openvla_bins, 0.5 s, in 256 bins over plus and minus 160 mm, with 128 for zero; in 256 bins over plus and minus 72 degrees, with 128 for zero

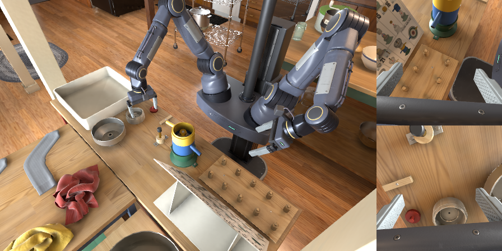R -214 -73 1102, 1 69 72, -85 38 -36, 110. L 244 54 809, -62 33 72, 39 -67 64, 110. Base. Camera 1670, 0 -69 -72

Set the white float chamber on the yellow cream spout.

77 115 203 128 159 161 254 128 128 128 128 128 128 254 128 128 128
